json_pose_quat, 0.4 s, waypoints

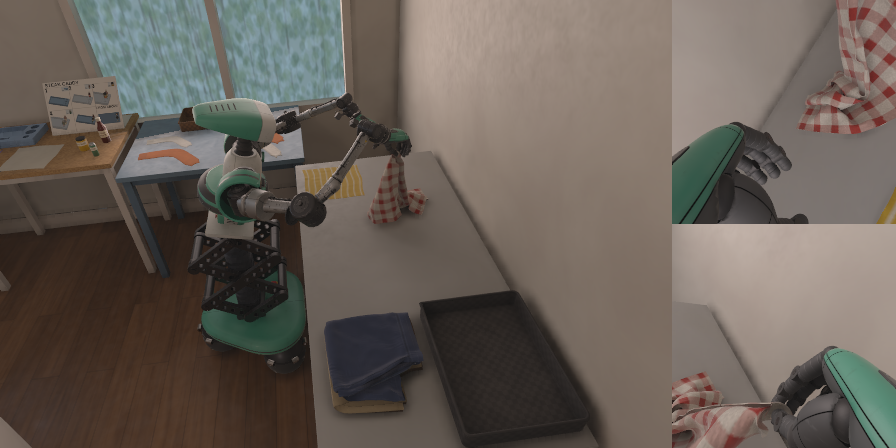R 657 -155 337, 22 15 -96, 79 55 26, 0, tips 16 45 122, 21 59 125, 4 59 125, -13 53 122, -28 55 109. L 616 210 181, 7 -5 -100, -81 57 -8, 45, tips 15 -17 124, 21 -76 125, 4 -77 125, -13 -77 122, -28 -79 109. Base. Camera 310 -1575 1173, 6 78 -62, 99 -12 -6
{"right": {"position": [0.657, -0.155, 0.337], "rotation": [0.063, 0.457, 0.879, 0.117], "gripper": 0.000, "thumb": [0.016, 0.045, 0.122], "index": [0.021, 0.059, 0.125], "middle": [0.004, 0.059, 0.125], "ring": [-0.013, 0.053, 0.122], "little": [-0.028, 0.055, 0.109]}, "left": {"position": [0.616, 0.210, 0.181], "rotation": [0.019, -0.460, 0.887, -0.035], "gripper": 0.045, "thumb": [0.015, -0.017, 0.124], "index": [0.021, -0.076, 0.125], "middle": [0.004, -0.077, 0.125], "ring": [-0.013, -0.077, 0.122], "little": [-0.028, -0.079, 0.109]}, "base": [0.000, 0.000, 0.000]}

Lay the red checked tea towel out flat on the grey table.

{"right": {"position": [0.656, -0.161, 0.336], "rotation": [0.061, 0.457, 0.878, 0.124], "thumb": [0.019, 0.065, 0.111], "index": [0.020, 0.044, 0.120], "middle": [0.005, 0.050, 0.121], "ring": [-0.013, 0.054, 0.122]}, "left": {"position": [0.616, 0.205, 0.182], "rotation": [0.020, -0.460, 0.887, -0.033], "gripper": 0.044, "index": [0.021, -0.077, 0.125], "ring": [-0.013, -0.077, 0.121]}, "base": [0.000, -0.087, 0.001]}
